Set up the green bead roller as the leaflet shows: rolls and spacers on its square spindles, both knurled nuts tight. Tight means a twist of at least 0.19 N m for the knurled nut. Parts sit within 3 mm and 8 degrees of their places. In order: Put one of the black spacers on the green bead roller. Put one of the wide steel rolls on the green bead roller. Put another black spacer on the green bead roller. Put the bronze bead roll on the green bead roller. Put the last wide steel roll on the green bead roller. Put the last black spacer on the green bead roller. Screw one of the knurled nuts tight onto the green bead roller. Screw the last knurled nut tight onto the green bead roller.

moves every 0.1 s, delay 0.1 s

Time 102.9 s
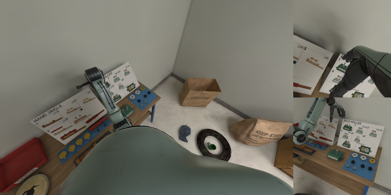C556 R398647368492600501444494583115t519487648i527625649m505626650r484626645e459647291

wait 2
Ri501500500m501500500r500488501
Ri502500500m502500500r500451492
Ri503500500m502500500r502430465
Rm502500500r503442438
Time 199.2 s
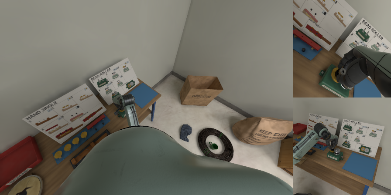C556 R439684345500600501428499569022t518536648i531574649m507582651r487552568e487666253

R511502518t500496500i499501499m500492497
R493503521t500497500i497493498m500493497
R477502507i497492498m500499499
R472500489i499498499m500502500r500499503
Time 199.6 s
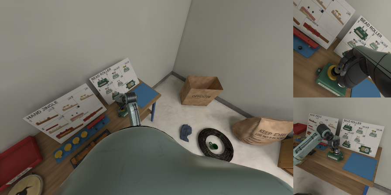C556 R441685351499600500427499569025t518533648i531579649m508577649r487552568e486665259

R488499477500500500500t504503500i500501500m500503501r500498504
R509499476t509510500
R526500494r500499503
R530501512t501501500i500501501r500499504
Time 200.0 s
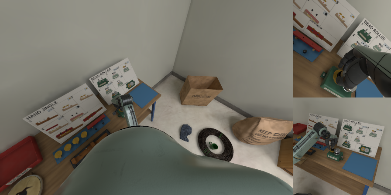C556 R438685345500600500427500569028t519532649i530578649m508581650r487550571e488666254

R512502521m500491498
R492502522t499499500i498492499m500492498
R475501506i499491498m500498499
R472500489i500498499m500501500r500500501
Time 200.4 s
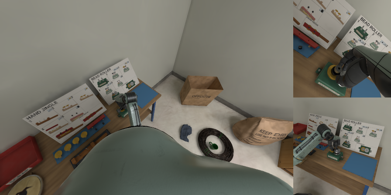C556 R441685351499600500427500569027t520533649i531580650m508579650r487549575e486665259

R489500477t504503500i500501500r500500502
R510500477t508510499
R525500494
R529500512t500501500r500499501
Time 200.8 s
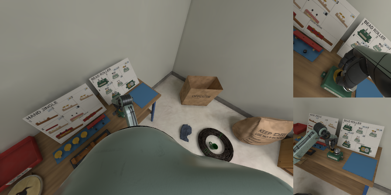C556 R438685344500600500427500569030t519531649i530579650m508582650r487549577e488666254

R512502522m499491498
R492502523i498492499m500491498
R475500506i498492499m500498500
R472499488i500498500m500501500r500500501
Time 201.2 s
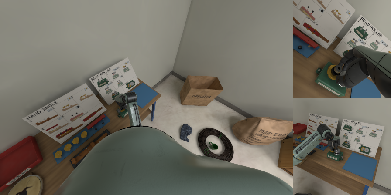C556 R441685351499600500427500569028t519532649i531581650m508579650r487548578e486665259

R489500477
R510500478t507510499i500501500
R526500494i500501500
R529500512t501501500
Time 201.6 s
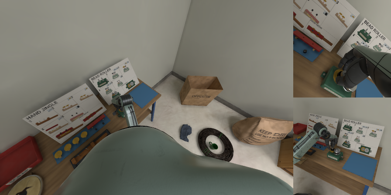C556 R438685344500600500427500569029t519532649i531579650m508582650r487548579e488666254

R512502522m499490498
R491502522i498492499m500491498
R475501506i498492499m500498500
R472499489i500498499m500501500r500500501
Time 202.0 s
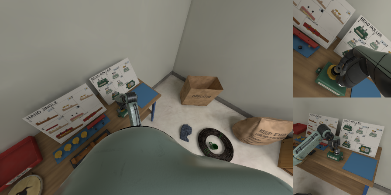C556 R441685351499600500427500569028t520533649i531581650m508579650r487548579e486665259

R489499478
R510500478t506510499i500501500
R526501494
R529501512t500501500
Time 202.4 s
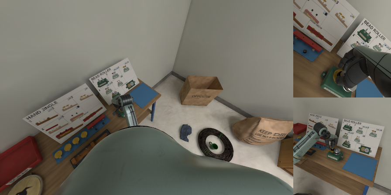C556 R438685344500600500427500569029t520532649i531579649m508581650r487548580e488666254

R512502521m500491498
R491502522m500492498
R475500506t500499500i499492499m500498500
R472499489i500498500m500501500
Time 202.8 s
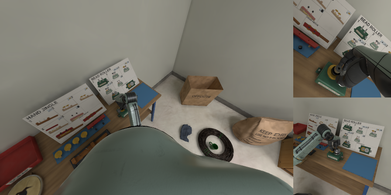C556 R441685351499600500427500569028t520533649i531581650m508579650r487548580e486665259

R489499478
R510500478t506510499i500501500
R526500494
R529501510t500501500
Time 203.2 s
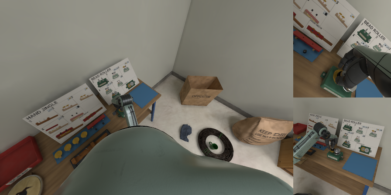C556 R438685345500600500427500569030t519531649i531579650m508581650r487548580e488666254

R510502512m499491498
R490502507i498492499m499490498
R487501502i498490499m500497500
Ri499496499m500501500
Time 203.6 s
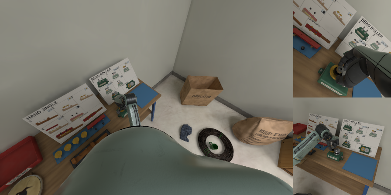C556 R441685347499600500427500569029t520532649i531582650m508579650r487548580e487665256

Ri500500499
R500500500i500502500
R500500502
R502500510
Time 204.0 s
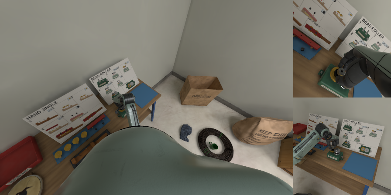C556 R439685348500600500427500569028t520532649i530579649m508580650r487548580e487665256

R501500515
R488500504
R478500488
R490499478t503506499
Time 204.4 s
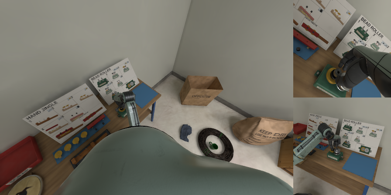C556 R438685351500600499428500569034t516527649i530580650m508580650r487548580e486664260

R510499478t506511499
R525500493
R529501511t501501500
R512502522t500499500m499491498
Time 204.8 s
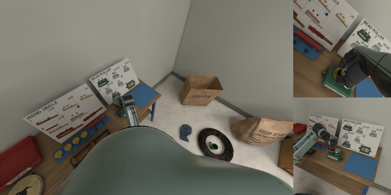C556 R441684345500600501427499569031t520534649i530580650m509588651r487548580e488666254

R491502522i498492499m500491498
R475500506i499492499m500498500
R472499488i500498499m500501500
R488499477
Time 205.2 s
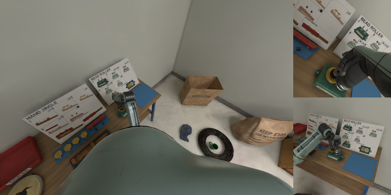C556 R438685351500600499427500569031t516529649i530580650m508579649r487548580e485664259

R510500478t506510499i500501500
R526501494
R529501512t500501500m500499500
R512502522t500499500m499491498
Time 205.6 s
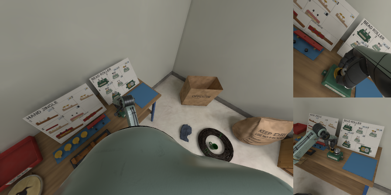C556 R440685345500600501427499569032t520533648i531580650m509588651r487548580e488666254

R491502522m500491498
R475500506i498492499m500498500
R472499488i500498500m500501500
R489499477
